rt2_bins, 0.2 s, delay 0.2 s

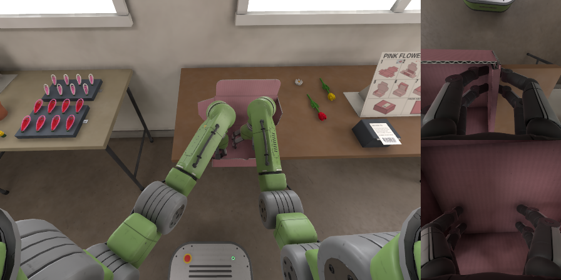R 564 -167 779, 14 1 -99, 0 100 1, 95, tips 18 -57 146, 18 54 147, -18 56 147, -18 -56 147. L 500 -13 794, 4 8 -100, -2 100 8, 4, tips 18 11 144, 18 -9 143, -18 -9 143, -18 11 144. Base. Head 0 55. Camera 102 0 1465, 57 0 -82, 0 -100 0

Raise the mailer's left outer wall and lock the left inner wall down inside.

0 128 128 128 128 128 128 58 128 128 128 128 128 128 128 128 128 128 128 128 128 128 128 126 128 129 239 128 129 129 128 127 128 128 127 128 128 130 128 128 128 128 128 128
